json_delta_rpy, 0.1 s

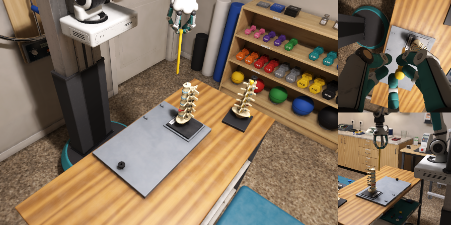R 486 80 490, -12 12 -98, 70 -69 -18, 26, tips 0 -21 145, 18 -6 144, 14 15 145, -15 16 145, -18 -6 144. Base. Camera 943 -790 921, -35 65 -68, 84 54 8

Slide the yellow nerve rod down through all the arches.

{"arm": {"position": {"x": 9.7, "y": -4.2, "z": 17.3}, "rotation": {"roll": -0.6, "pitch": -0.4, "yaw": 5.4}, "grip": 0.07}}
